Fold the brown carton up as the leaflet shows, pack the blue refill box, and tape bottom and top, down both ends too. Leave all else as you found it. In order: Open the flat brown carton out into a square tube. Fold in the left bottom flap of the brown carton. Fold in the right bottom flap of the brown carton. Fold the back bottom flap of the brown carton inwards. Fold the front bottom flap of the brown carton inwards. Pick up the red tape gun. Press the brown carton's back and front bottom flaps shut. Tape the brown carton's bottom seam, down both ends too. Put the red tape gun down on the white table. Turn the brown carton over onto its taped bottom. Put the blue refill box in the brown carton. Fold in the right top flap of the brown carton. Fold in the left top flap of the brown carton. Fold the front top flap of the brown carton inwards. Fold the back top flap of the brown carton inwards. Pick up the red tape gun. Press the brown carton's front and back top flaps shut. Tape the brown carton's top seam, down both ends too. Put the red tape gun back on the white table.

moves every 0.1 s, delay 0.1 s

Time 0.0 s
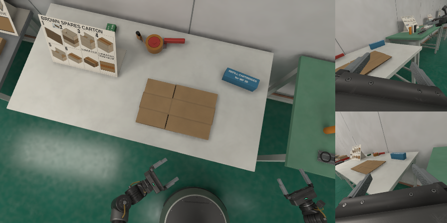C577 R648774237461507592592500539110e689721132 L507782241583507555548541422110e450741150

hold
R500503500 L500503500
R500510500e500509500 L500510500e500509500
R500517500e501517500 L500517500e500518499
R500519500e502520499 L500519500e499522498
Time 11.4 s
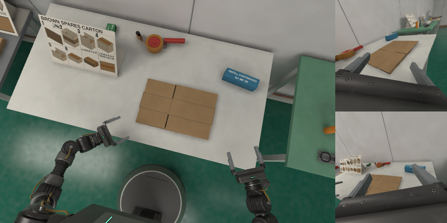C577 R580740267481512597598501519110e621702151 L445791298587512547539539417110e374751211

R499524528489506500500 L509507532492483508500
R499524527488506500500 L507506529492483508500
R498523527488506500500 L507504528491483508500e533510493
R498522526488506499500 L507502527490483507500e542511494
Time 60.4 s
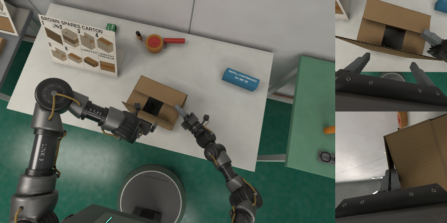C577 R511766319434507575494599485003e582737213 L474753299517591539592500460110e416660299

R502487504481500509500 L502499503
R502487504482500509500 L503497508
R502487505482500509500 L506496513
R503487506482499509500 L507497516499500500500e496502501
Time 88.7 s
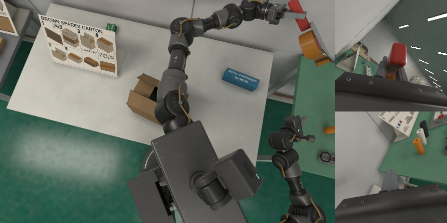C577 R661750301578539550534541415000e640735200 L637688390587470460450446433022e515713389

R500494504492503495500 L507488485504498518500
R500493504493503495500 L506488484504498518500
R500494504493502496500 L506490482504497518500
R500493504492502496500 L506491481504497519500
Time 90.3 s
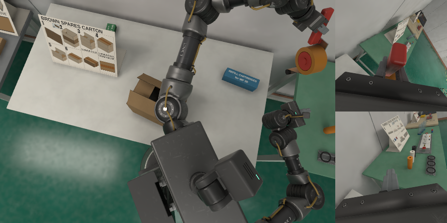C577 R660742308589536527529500404000e636727220 L640676368582556491521454414022e531668384

hold
L499498499499500499500
L499498498499500498500
R500499499
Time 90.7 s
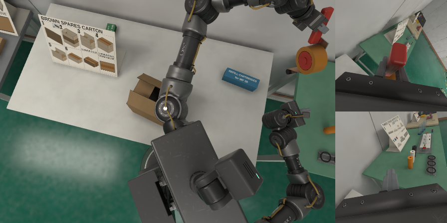C577 R660742308589536527529500404000e636727220 L640676368583555491521454414022e531668384

hold
hold
hold
hold
B500500501
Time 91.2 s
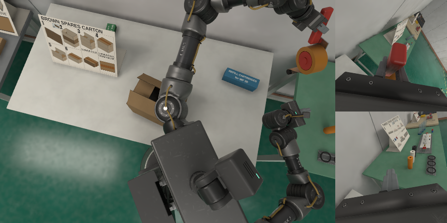C577 R661742308589536527529500404000e636727219 L640676368583555491521453414022e531668384

B500500507
B500500516
B500500518
B499500511
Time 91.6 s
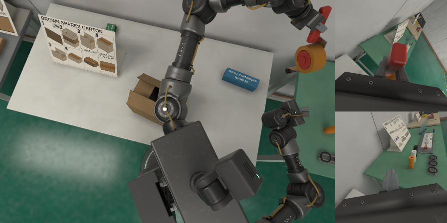C577 R659742312589536529531500405000e636727224 L637676371583555493523454415022e525668385

B495500509
B489500516
B482500528
R496497499 L494497499 B476499539
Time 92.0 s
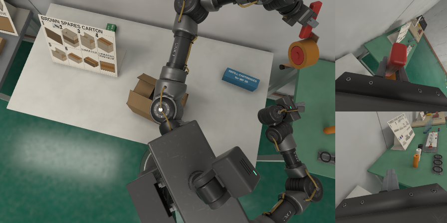C577 R653743317587536533535500406000e633727227 L629677375583555496527454416022e515668383

R494497501 B469499550
L493497502 B464498558
B458497566
R499498498 L498496497 B455497571
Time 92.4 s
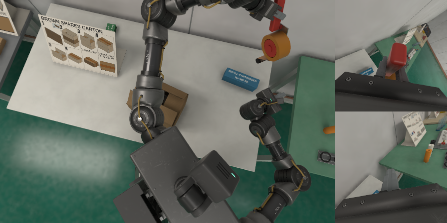C577 R621742333580536548552500414000e618727240 L586677386583555511541453422022e476669373

B451497575
R498498498 L497496496499499499500 B450496578
B449496581
B449496580
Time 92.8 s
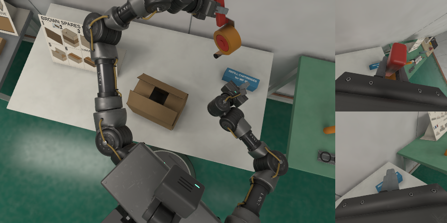C577 R576742343567536565570500428000e595727252 L530676386578554531559453434022e426669349

B449496578
L502498497 B451496576
B455497570
R501499498 B459497564
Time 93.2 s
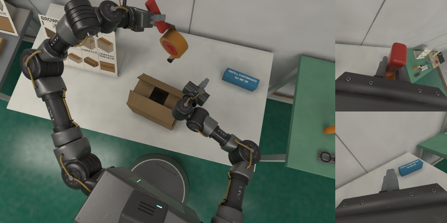C577 R536742343553536577583500444000e571727259 L483676376570554546571453447022e384669315

B463498558
R503501500 L504500501 B468498549
B474499538
B481499529
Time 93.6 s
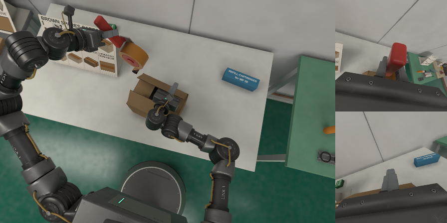C577 R503742336538536585591500459000e554727260 L444676360561554557579453460022e361669288

L504499500 B488499519
R503501501
R504501502 L504500503
hold
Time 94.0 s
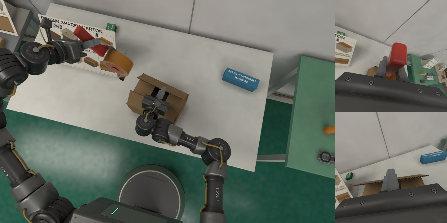C577 R497742334536536586592500462000e551727259 L438676356560554559580453463022e357668281

L502499500500501499500
R499499498
L498497497500500499500
hold
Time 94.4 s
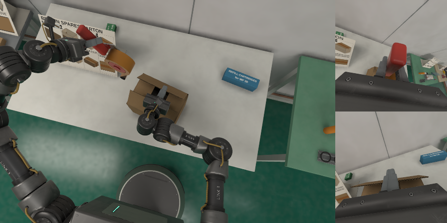C577 R498742334535536586593500462000e551727259 L439676356560554559580453462022e357669281

hold
L501499500
hold
hold
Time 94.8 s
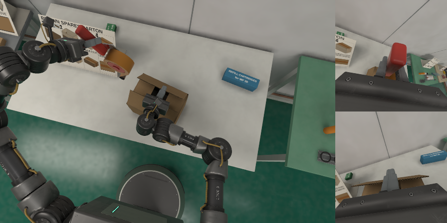C577 R498742335535536586593500462000e551727259 L439676357560555559580453462022e357668281

R508500484501498501500 L500505498 B500500500
R518502471501495502500 L502511499
R524503463501493502500 L503515500
R523502462501495502500 L504514499500501499500
